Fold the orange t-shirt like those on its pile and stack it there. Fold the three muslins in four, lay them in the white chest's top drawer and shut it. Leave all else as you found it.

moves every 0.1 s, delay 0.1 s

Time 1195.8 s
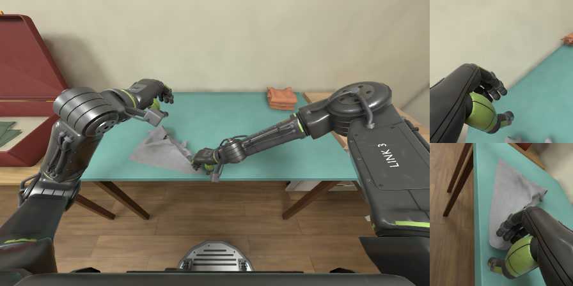C548 R486635335491600504411491545038t515520624i521574625m504574625r488574622l472577610e572544314 L462564348514585551478553418028t515475625i521431625m504431625r488431621l472429609e397590289 E500548

R500504500500500498500
hold
R500500499
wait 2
Rt500505500i500495500m500495500r500495500l500496500
hold
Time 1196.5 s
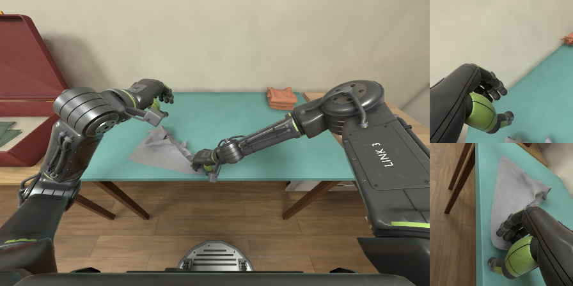C548 R485637335494600503411493545038t515520624i521574625m504574625r488574622l472577610e569544315 L462564348514585551478553418028t515475625i521431625m504431625r488431621l472429609e397590289 E500548

R501499498t500505500i500495500m500495500r500495500
Rt500504500i500495500m500495500r500495500l500496500
Rt500504500i500495500m500495500r500495500l500496500
Rt500504500i500495500m500495500r500495500l500495500
Rt500505500i500494500m500494500r500495500l500495500
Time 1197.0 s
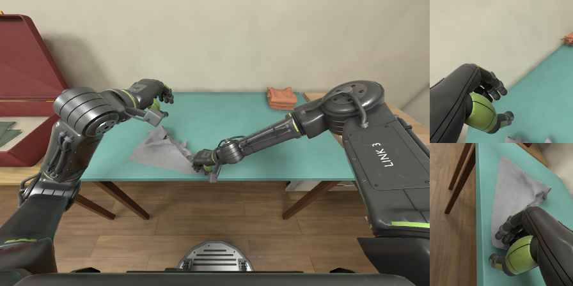C548 R486637335493600503411493545024t515527624i521566626m504566626r488566622l472570610e570544315 L462564348514585551478553418028t515475625i521431625m504431625r488431621l472429609e397590289 E500548

Rt500504500i500494500m500495500r500495500l500494500
Rt500504500i500494500m500494500r500495500l500494500
Rt500505500i500494500m500494500r500495500l501494500
Rt500505500i500494500m500494500r500495500l501494500
Rt500505500i500494500m500494500r500495500l500494500
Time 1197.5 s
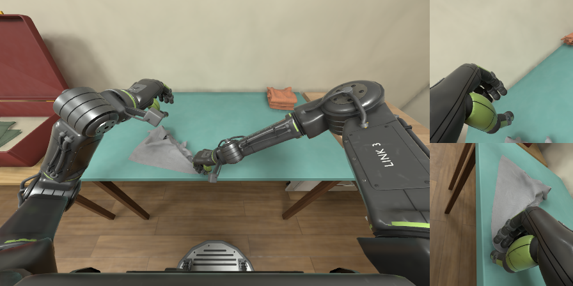C548 R486637335493600503411493545010t515533625i521558626m504557626r488559622l472562610e570544315 L462564348514585551478553418028t515475625i521431625m504431625r488431621l472429609e397590289 E500548

Rt500505500i500494500m500494500r500494500l500494500
Rt500505500i500493499m500494500r500494500l500494500
Rt500505500m500494500r500494500l500494500
Rt500506500m500496499r500495500l500494499
Rt500508499i500498499
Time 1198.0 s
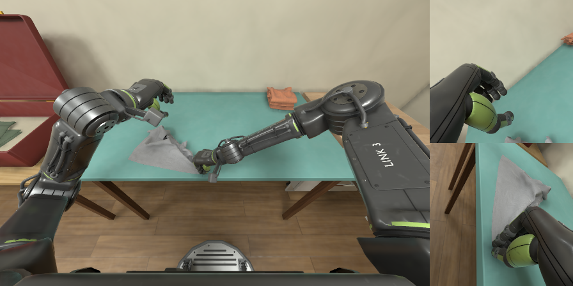C548 R486637335493600503411493545000t515538625i521549625m504549626r488550622l472553610e570544315 L462564348514585551478553418028t515475625i521431625m504431625r488431621l472429609e397590289 E500548

Rt500508499
Rt501508497i500497499m500496498
Rt502515494i499494497m501495497
Rt503521491i499490496m501493496
Rt503521492
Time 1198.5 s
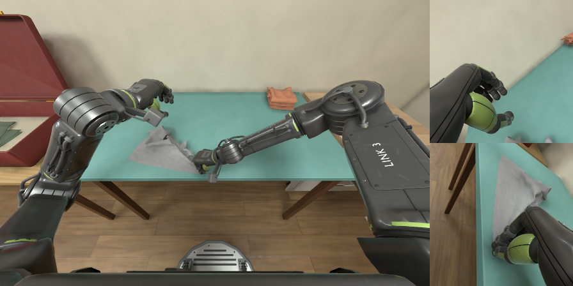C548 R486637335493600503411493545000t514540625i521548625m504548626r488547622l472549609e570544315 L462564348514585551478553418028t515475625i521431625m504431625r488431621l472429609e397590289 E500548

hold
hold
Ri496492496
hold
hold
Ri499491496
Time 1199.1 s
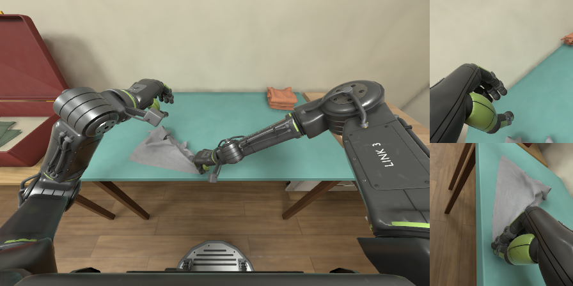C548 R486637335493600503411493545000t513542625i521547624m504548626r488547622l472549609e570544315 L462564348514585551478553418028t515475625i521431625m504431625r488431621l472429609e397590289 E500548

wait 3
R501499499
hold
R501499499499500500500
hold
R501499499
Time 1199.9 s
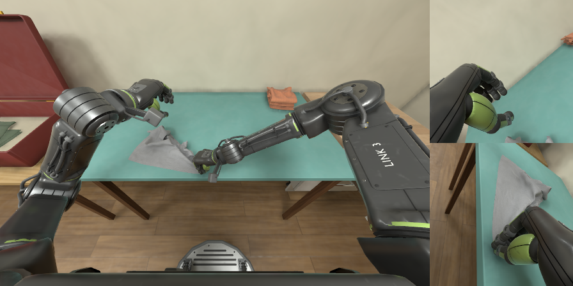C548 R486637335494600503411493545000t513542625i522548625m504548626r488547622l472549609e569544315 L462564348514585551478553418028t515475625i521431625m504431625r488431621l472429609e397590289 E500548

hold
hold
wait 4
R503496498501500501500
R504493498502500502500
R505491497503500504500
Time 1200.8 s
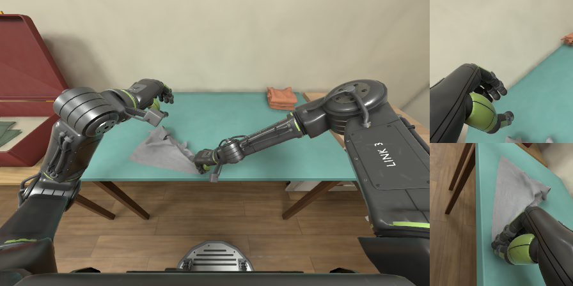C548 R486636334493600503411492545000t513542625i522548625m504548626r488547622l472549609e570543315 L462564348514585551478553418028t515475625i521431625m504431625r488431621l472429609e397590289 E500548

R506489496503500505500
R507488496503500506500
R507488497503500505500
R506490498502500504500
R503493498502500503500
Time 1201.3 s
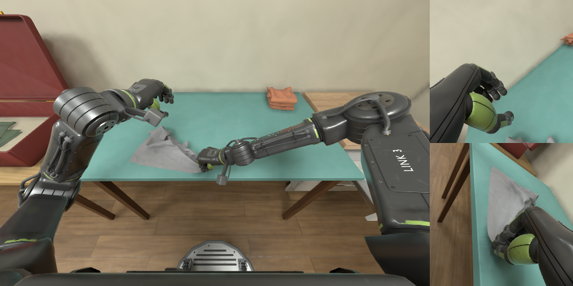C548 R489630333484598509412482545000t513543625i522548625m504548626r488547622l472549609e582548312 L462564348514585551478553418028t515475625i521431625m504431625r488431621l472429609e397590289 E500548

R502497498
R501498499
hold
hold
R504499497501501502500 L498502498t500506500i500495500m500494500r500494500l500494500
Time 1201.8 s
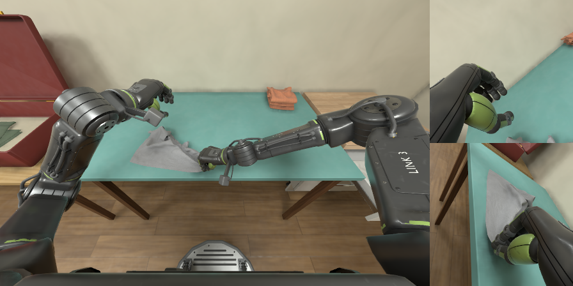C548 R489629333482598510413480544000t513543625i522548625m504548626r488547622l472549609e585549311 L462564348514585551478553418028t515475625i521431625m504431625r488431621l472429609e397590289 E500548

R509499495502502504500 L496507497501500500500t500518500i500483501m500484501r500483500l500482500
R514499493503503506500 L494511496502501500500i500484500m500484500
R517499491504504507500 L493513496503501500500i500489500
R518499491504504508500e530526479 L492514496503501499500
R518499491504504508500e529525476 L492515496502501499500
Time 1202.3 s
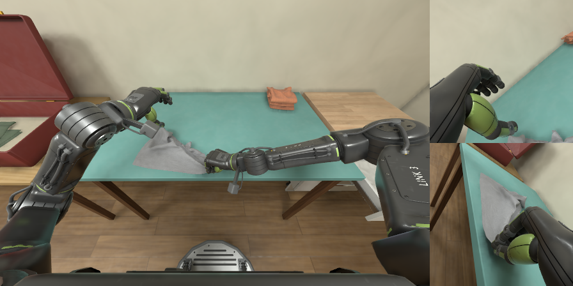C548 R494629331475596515417471547000t513543625i522548625m504548626r488547622l472549609e596559305 L460569347514583553478555420061t515491625i521415625m504415625r488415621l472412609e393593282 E500548

R518499492504504508500 L491515496502501500500
R518500492504504507500 L492515496503501500500
R517500491505504507500 L492515496503501499500
R517500491505504507500 L492515496503501499500
R517501492505504507500 L492515495503501499500
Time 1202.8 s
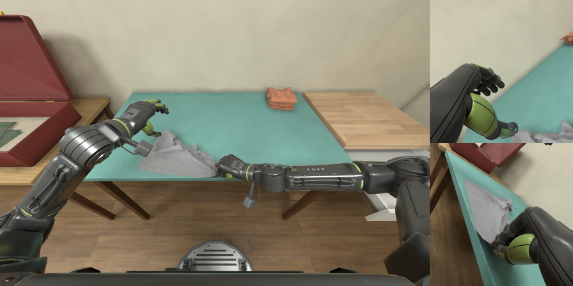C548 R504629326462589526427454550000t513543624i522548625m504548626r488547622l472549609e611573290 L454578346517580558477560423063t515493625i521414625m504414625r488414621l472411609e387598268 E500548

R517501493505504508500 L492515495503501499500
R517501493505504508500 L491515495503501499500
R517501492505504507500 L492515495503501499500
R517501492506504507500 L492515495503501500500
R517501493506504507500e508517462 L492515495503501500500
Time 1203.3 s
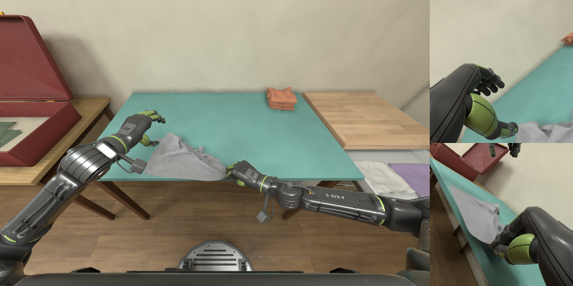C548 R513629323453580537438440550000t513543624i522548625m504548626r488547622l472549609e620584271 L450587344520576562477565427063t515493625i521414625m504414625r488414621l472411609e382600253 E500548

R517501493506504507500 L492515495503501499500
R515501494506504506500 L492515496503501499500
R513502494505503505500 L493512496503501499500
R509502496503502503500 L496508497502500499500
hold
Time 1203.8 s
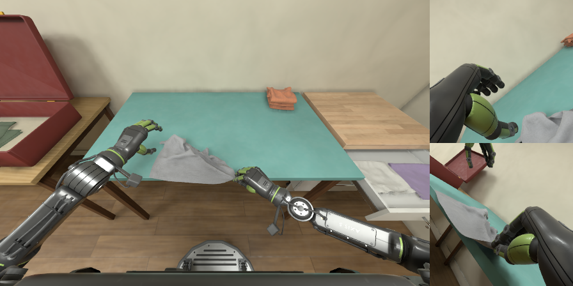C548 R521630321447570547448429547000t513543624i522548625m504548626r488547622l472549609e622593250 L446594342522572566476569432063t515493625i521414625m504414625r488414621l472411609e381601240 E500548

R501500501501501501500
L499500501
hold
R500499499
hold
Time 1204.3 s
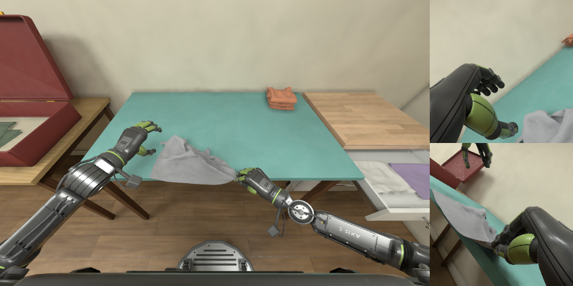C548 R522630321447569549449428547000t513543624i522548625m504548626r488547622l472549609e621595247 L445595342522572566477569432063t515493625i521414625m504414625r488414621l472411609e382602238 E500548

hold
L501499500
L501499501
hold
hold
hold
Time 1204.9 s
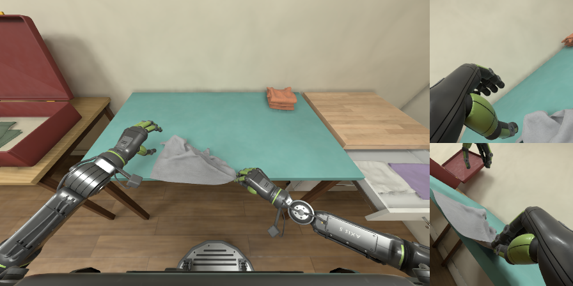C548 R522630321447569549449428547000t513543624i522548625m504548626r488547622l472549609e621595247 L446595342522572566477569432063t515493625i521414625m504414625r488414621l472411609e382602239 E500548

R502499500501500501500 L499504498502501499500
R503500500502501501500 L498510496503501499500
R504500499502502502500e499503492 L497515493504501499500
R505500499503502503500e499502492 L497517490505502498500
R506501499503502503500e500500496 L496518489505502498500
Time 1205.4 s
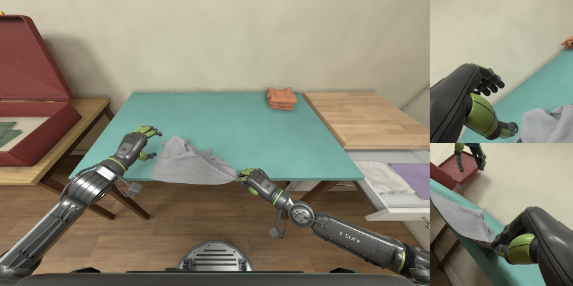C548 R523630321446567552452425546000t513543624i522548625m504548626r488547622l472549609e621596245 L445600340524568569477573436063t515493625i521414625m504414625r488414621l472411609e384604233 E500548

R506501500503502503500 L496518489505501498500
R505501500503502503500 L497518489506501498500
R505500500503502503500 L497517489506501498500
R505501499503503503500 L498516488505501498500
R505501500503503502500 L498515487505501498500
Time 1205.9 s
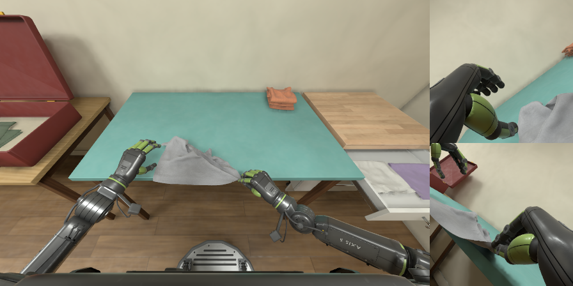C548 R526630321445560558458420543000t513544624i522548625m504548626r488547622l472549609e622595244 L443609334529559575479581445063t515493625i521414625m504414625r488414621l472411609e390607218 E500548

R505501500503502502500 L498514486506501498500
R505501500503502503500 L498515486505501498500
R505501500503502503500 L498515486505500498500
R505501500503502502500 L499514485506500497500
R505501499503502502500 L499513484506501497500
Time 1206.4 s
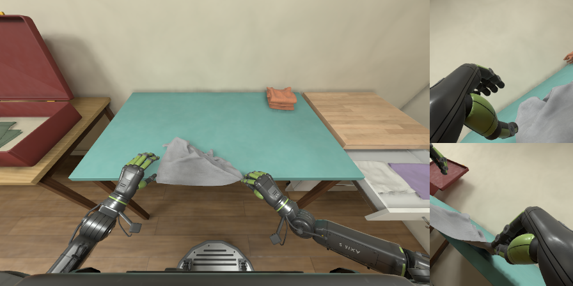C548 R529631321444555563464416541000t513543624i522548625m504548626r488547622l472549609e622595243 L442617328531551580481586453063t515493625i521414625m504414625r488414621l472411609e398609207 E500548

R504502499503503503500 L499512483505501498500
R504502500502503503500 L499512483505501498500
R504501500502502502500 L499512483505500498500
R503501501502502501500 L500509487504500498500
R502501501502502501500 L500505491503501498500
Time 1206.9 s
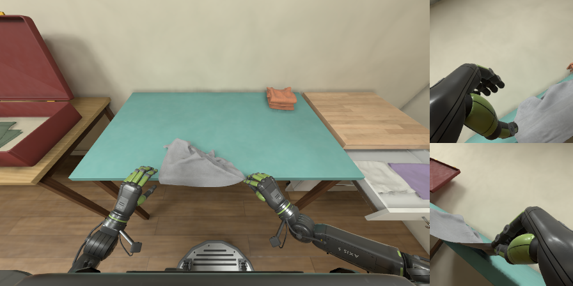C548 R531632321445548568470412538000t513544624i522548625m504548626r488547622l472549609e621596242 L441624317534539585485592463063t515493625i521414625m504414625r488414621l472411609e405609198 E500548

L500502496
L500501499500500500500
R500500501
hold
hold
hold
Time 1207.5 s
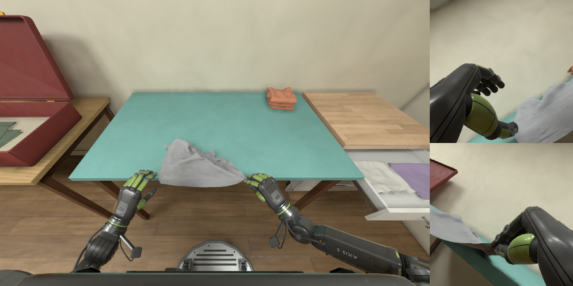C548 R532632321446547570471412537000t513544624i522548625m504548626r488547622l472549609e621596242 L441625315535537586486593466063t515493625i521414625m504414625r488414621l472411609e407609196 E500548

L499500502
R499500502
hold
hold
L500500501
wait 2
L500501501
L500503500502500499500
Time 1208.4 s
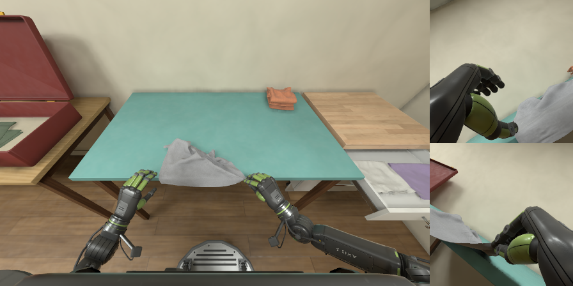C548 R532632321446547570471412537000t513544624i522548625m504548626r488547622l472549609e621597242 L441625316535537586486593466063t515493625i521414625m504414625r488414621l472411609e407609197 E500548

L501505500504500498500
L502506500504500498500
L502506500503501498500
L501506500503501499500
L500506500504500499500
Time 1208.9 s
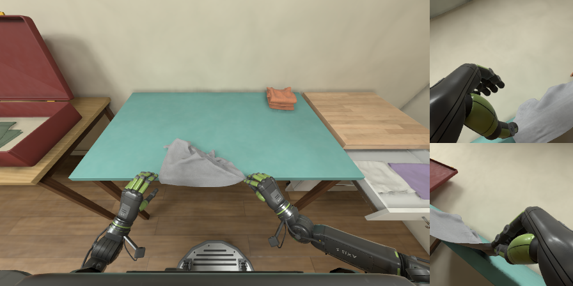C548 R532632321446547570471412537000t513544624i522548625m504548626r488547622l472549609e620597242 L442627316536531588488595471063t515493625i521414625m504414625r488414621l472411609e409612198 E500548

L501506500504500498500
L502506501503500498500
L501506501503500499500
L501505500503501499500
L501505500503501498500
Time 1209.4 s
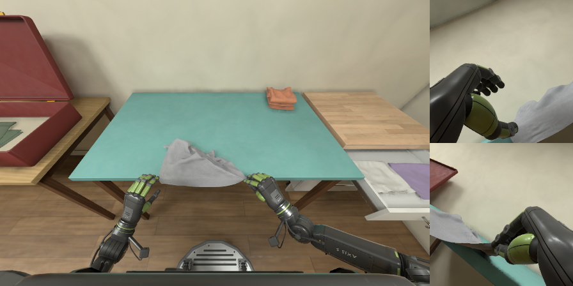C548 R532632321446547570471412537000t513544624i522548625m504548626r488547622l472549609e620597242 L443630315537524590491597478063t515493625i521414625m504414625r488414621l472411609e412615200 E500548

L501506501503500498500
L501506501504500498500
L501506501504500499500
L501506501503500499500
L501506501503500498500
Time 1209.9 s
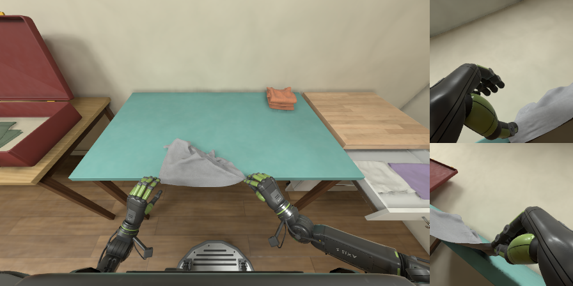C548 R532632321446547570471412537000t513544624i522548625m504548626r488547622l472549609e620597242 L443633315538516591494599485063t515493625i521414625m504414625r488414621l472411609e415618203 E500548

L502506500503500498500
L502506501503500499500
L501505502503500499500
L500505503503500499500
L500505503503500498500
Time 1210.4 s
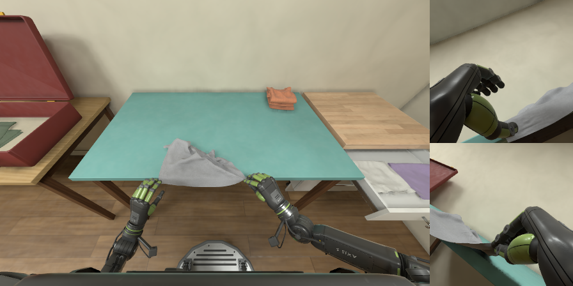C548 R532632321446547570471412537000t513544624i522548625m504548626r488547622l472549609e620597242 L444636316538510592496600491063t515493625i521414625m504414625r488414621l472411609e418621206 E500548

L501506503503500498500
L501506503503500499500
L500505503503500499500
L500505503503500499500
L501505503503500499500
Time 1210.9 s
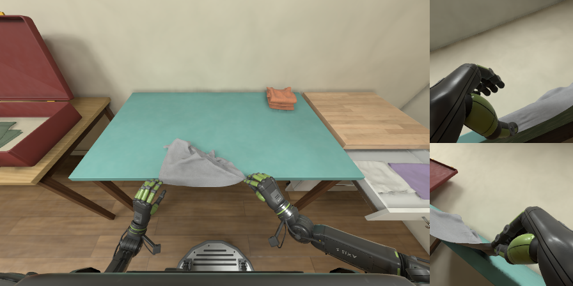C548 R532632321446547570471412537000t513544624i522548625m504548626r488547622l472549609e620597242 L445639317539503592499600497063t515493625i521414625m504414625r488414621l472411609e420624211 E500548

L502504504502500499500
L501503505501500499500
L500504505501500499500
L501503505
L501503504501500500500
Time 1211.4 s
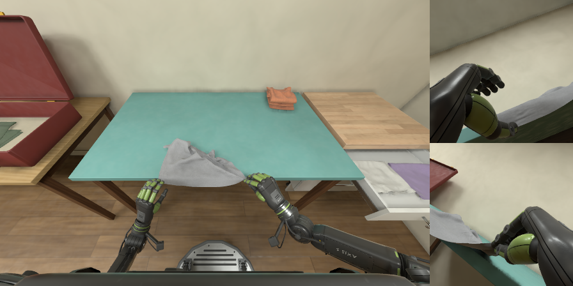C548 R532632321446547570471412537000t513544624i522548625m504548626r488547622l472549609e620597242 L445641319539498592501600502063t515493625i521414625m504414625r488414621l472411609e422626215 E500548

L501503504
L501503505501500500500
L501502506
L501501506
L500500504
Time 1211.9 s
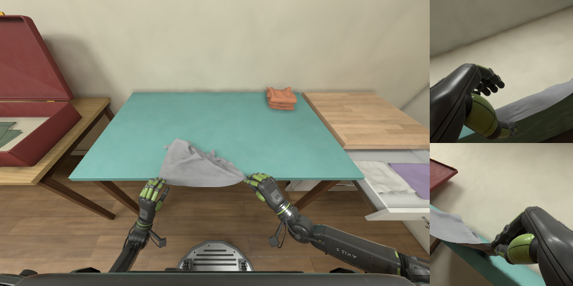C548 R532632321446547570471412537000t513544624i522548625m504548626r488547622l472549609e620597242 L446643322538496592501600503063t515493625i521414625m504414625r488414621l472411609e423627219 E500548

hold
L499500501
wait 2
L500500501
L500500503
L501500505
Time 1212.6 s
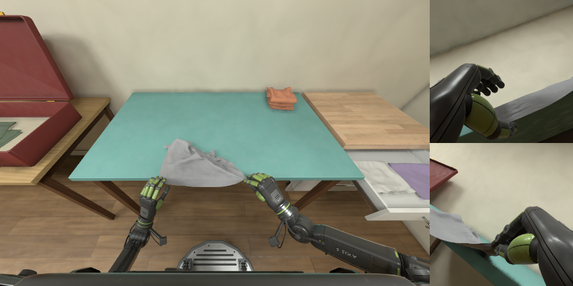C548 R532632321446547570471412537000t513544624i522548625m504548626r488547622l472549609e620597242 L446643323539497592501600503063t515493625i521414625m504414625r488414621l472411609e423628220 E500548

L501500506
L500499506500501499500
L500499506
L500499506
L501499506
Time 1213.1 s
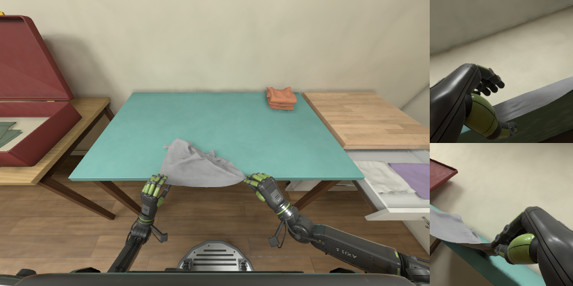C548 R532632321446547570471412537000t513544624i522548625m504548626r488547622l472549609e620597242 L447643326539496592502600503063t515493625i521414625m504414625r488414621l472411609e424628223 E500548

L501499505
L500497503
L499495502
L499494500
L499494499
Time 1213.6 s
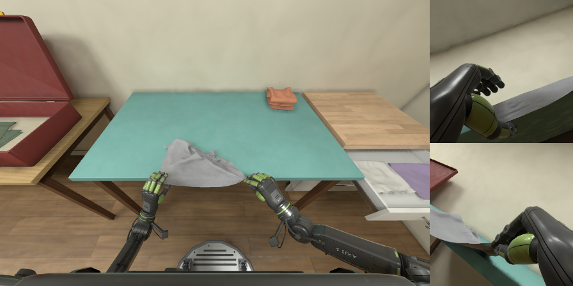C548 R532632321446547570471412537000t513544624i522548625m504548626r488547622l472549609e620597242 L447642328539496592502600503063t515493625i521414625m504414625r488414621l472411609e424628224 E500548

L499495498
L499496497
L499498496
L498498495
L498497495
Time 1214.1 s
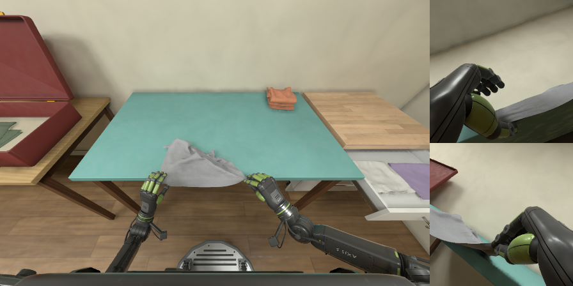C548 R532632321446547570471412537000t513544624i522548625m504548626r488547622l472549609e620597242 L447640326539496592502600503063t515493625i521414625m504414625r488414621l472411609e423628222 E500548

L498496497
L498496498
L498495499
L499494500
L499495500
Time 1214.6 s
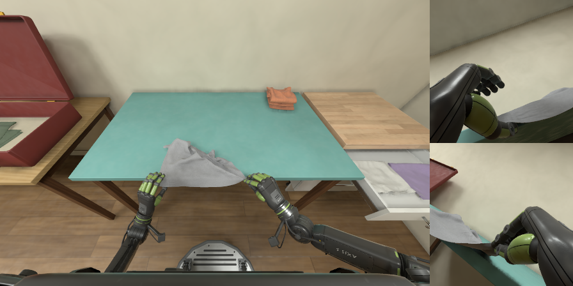C548 R532632321446547570471412537000t513544624i522548625m504548626r488547622l472549609e620597242 L446638325539496592502600503063t515493625i521414625m504414625r488414621l472411609e422627219 E500548

L499495500
L499496500
hold
hold
hold
L499497500
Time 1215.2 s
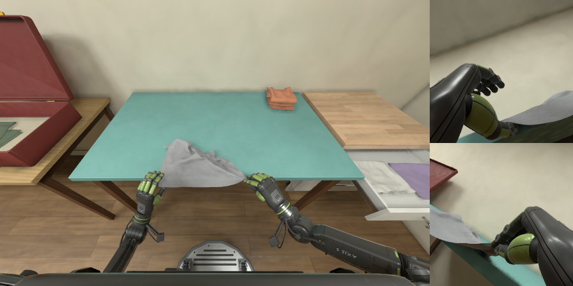C548 R532632321446547570471412537000t513544624i522548625m504548626r488547622l472549609e620597242 L445636324539496592502600503063t515493625i521414625m504414625r488414621l472411609e421626218 E500548

L498495500
L497494500500499501500
L497494500
L497494500
L497494500
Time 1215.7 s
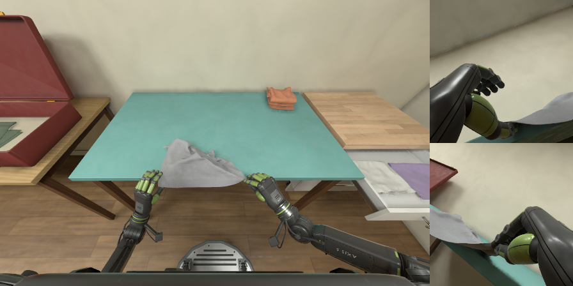C548 R532632321446547570471412537000t513544624i522548625m504548626r488547622l472549609e620597242 L444633324539497592501600503063t515493625i521414625m504414625r488414621l472411609e420626217 E500548

hold
hold
hold
L500501500t500495500i500505500m500505500r500505500l501505500
L500502500499500500500
L500502501t500495500i500505500m500505500r500505500l500504500
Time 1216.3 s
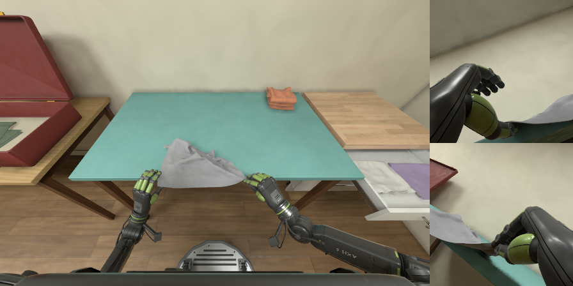C548 R532632321446547570471412537000t513544624i522548625m504548626r488547622l472549609e620597242 L444632324539497592501600503062t515492625i521415625m504415625r488415621l472412609e420625216 E500548

L499502501t500496500i500505500m500505500r500505500l500504500
L499503500t500496500i500505500m500505500r500505500l500504500
L500503500t500496500i500505500m500505500r500505500l500504500
L500503500t500496500i500505500m500505500r500504500l500504500
L499502500499500500500t500496500i500505500m500505500r500504500l500504500
